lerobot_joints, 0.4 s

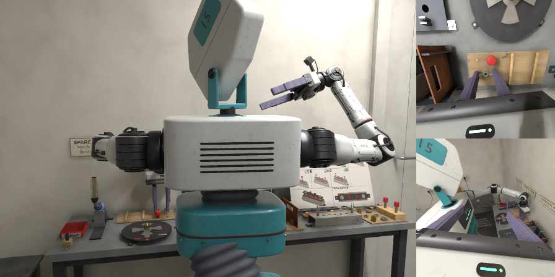R joints 70 62 -17 103 -30 90 -8, 311 -184 500, -13 94 -31, 93 1 -36, 128. L joints 84 29 -95 68 -92 81 -129, 570 204 29, 0 0 -100, -20 98 0, 40. Torso joints 361. Base. Camera -735 133 485, 99 -10 -11, -10 -99 0
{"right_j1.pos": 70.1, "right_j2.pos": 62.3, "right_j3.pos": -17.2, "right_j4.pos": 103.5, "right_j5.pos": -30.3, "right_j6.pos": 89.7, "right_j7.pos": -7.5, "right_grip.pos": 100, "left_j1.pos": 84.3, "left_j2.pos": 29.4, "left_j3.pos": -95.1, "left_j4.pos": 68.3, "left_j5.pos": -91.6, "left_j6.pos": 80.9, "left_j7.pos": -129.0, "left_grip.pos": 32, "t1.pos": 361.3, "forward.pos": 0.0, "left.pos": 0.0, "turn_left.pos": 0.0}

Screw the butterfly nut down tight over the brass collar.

{"right_j1.pos": 70.1, "right_j2.pos": 62.3, "right_j3.pos": -17.2, "right_j4.pos": 103.5, "right_j5.pos": -30.3, "right_j6.pos": 89.6, "right_j7.pos": -7.5, "right_grip.pos": 100, "left_j1.pos": 88.2, "left_j2.pos": 34.9, "left_j3.pos": -93.6, "left_j4.pos": 78.5, "left_j5.pos": -90.5, "left_j6.pos": 85.1, "left_j7.pos": -97.6, "left_grip.pos": 24, "t1.pos": 361.3, "forward.pos": -0.2, "left.pos": 0.0, "turn_left.pos": 0.0}
